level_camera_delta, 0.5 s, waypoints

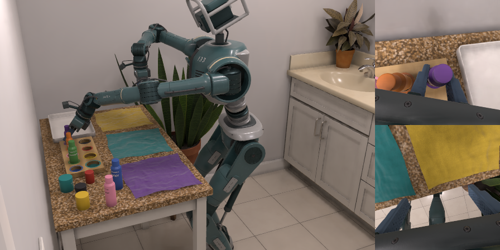R -228 625 1810, 0 100 0, -29 0 96, 110. L -527 732 1541, -61 79 -2, -2 1 100, 30. Base. Camera 785, 0 40 91, 100 1 0

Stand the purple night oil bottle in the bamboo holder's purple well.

R500500500 L500501500500500499515 B500500500
